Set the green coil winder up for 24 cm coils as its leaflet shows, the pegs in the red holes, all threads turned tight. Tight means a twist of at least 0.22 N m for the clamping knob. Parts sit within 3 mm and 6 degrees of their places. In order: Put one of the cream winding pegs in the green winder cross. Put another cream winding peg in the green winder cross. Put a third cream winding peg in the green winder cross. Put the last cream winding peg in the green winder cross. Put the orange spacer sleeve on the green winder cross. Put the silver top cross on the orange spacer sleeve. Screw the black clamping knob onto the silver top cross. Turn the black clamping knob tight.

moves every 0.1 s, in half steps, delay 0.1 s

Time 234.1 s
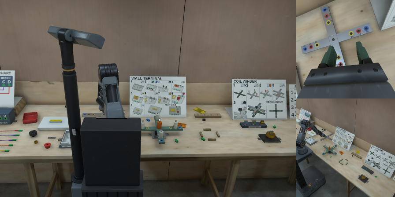C526 R435724647504572569600500494055e451619562

R450514523501482501500
R473508512500490500500
hold
hold
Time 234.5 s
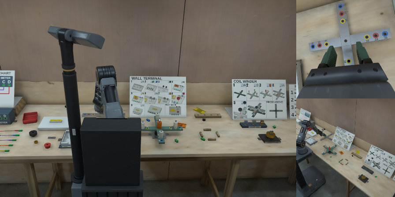C526 R426726651496572569600500506055e447624567

hold
hold
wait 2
R500520506500498500500
R498540513
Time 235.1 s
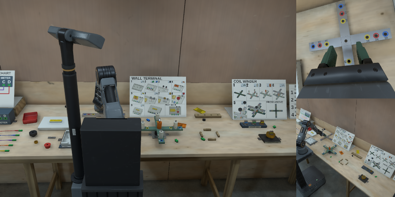C526 R426728651496572569600500506055e447625568

R498546516
R500538514
R501534510
R500528508
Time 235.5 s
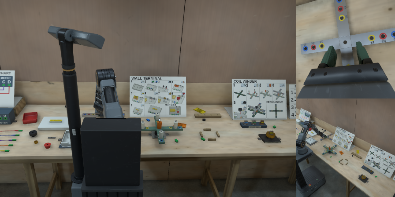C526 R426737654496572569600500506055e445632574

R499516504
hold
R500500500
R500500500500498500468
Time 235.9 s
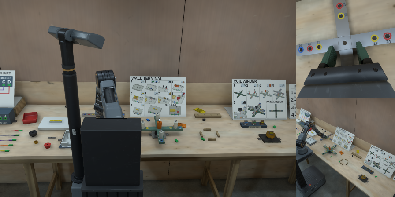C526 R425739655496572569600500506055e445633575

hold
hold
hold
hold
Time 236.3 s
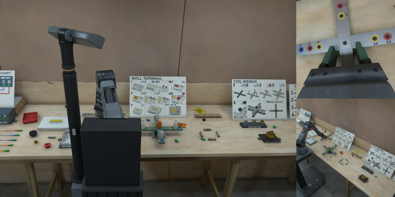C526 R425739655495572569600500507048e445633575

hold
hold
hold
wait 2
R500478500
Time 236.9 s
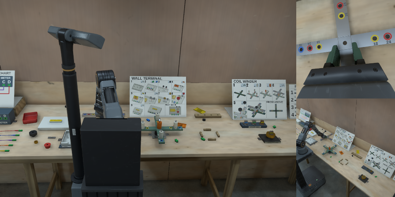C526 R425739655495572569600500507035e445633575

R501450499501498499500
R509418497504492499500
R516398490503486497500
R530398479501486496500
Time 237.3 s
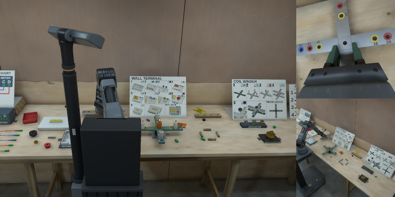C526 R427727654493572569599499512035e449624567

R543400472503488494500
R550404468503490494500
R551404467504490496500
R557412464504490496500
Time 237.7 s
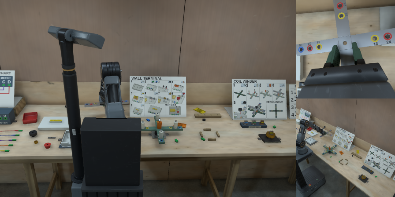C526 R436707648489572568598495521035e458611551

R564418460506490494500
R571430456506494494500
R578442451503496494500
R585458447501498496500
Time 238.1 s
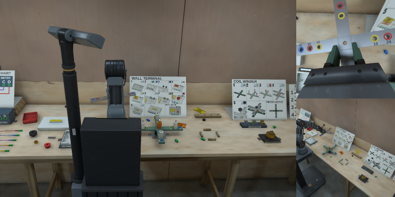C526 R450691639487571569596491527035e464605534

R590472443499500496500
R593484440499502496500
R593494440497504497500
R593498440497506497500
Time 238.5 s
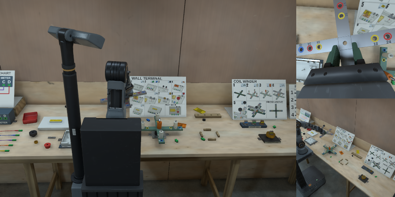C526 R467687628488573568595489528035e466603524

R594498442497506497500
R594498442500508497500
R594500442501510499500
R594506439500510500500
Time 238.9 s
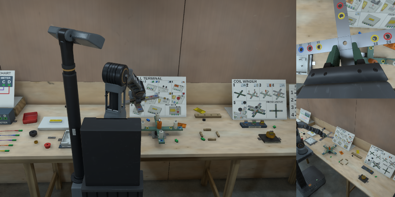C526 R487687616492574567596488525035e465603516

R593510440499512501500
R594518442500512503500
R593524443500512506500
R590530443501512507500
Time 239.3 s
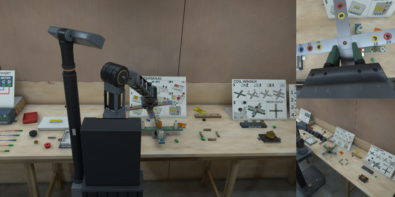C526 R510690601496574567598490517035e467603518

R587534446501510507500
R581538449503508509500
R574540453504508510500
R557534464504506507500
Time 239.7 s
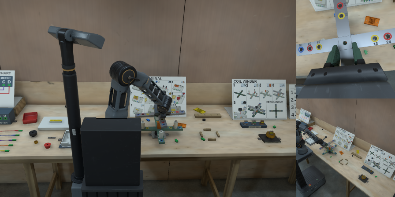C526 R526697591496574567599496511035e475603523

R537524475504504504500
R519512487503502503500
hold
hold
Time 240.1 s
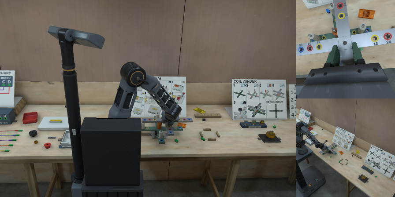C526 R535703586494572569600500508035e485606525

R499496499
hold
hold
hold
R487498515
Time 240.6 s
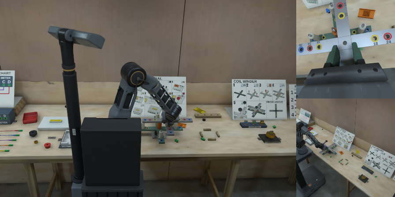C526 R535703586495572569600500508035e485606525

R473500535503500500500
R461502549
R460502553
R464500546
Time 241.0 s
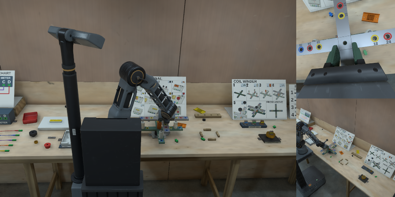C526 R528704595495572569600500507035e483605528

R474500534
R487502515
R496506504
R499510499
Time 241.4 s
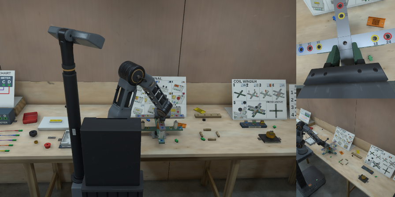C526 R524705600495572569600500508035e483606530

R501514499
R501516499
R500516500
R499514499
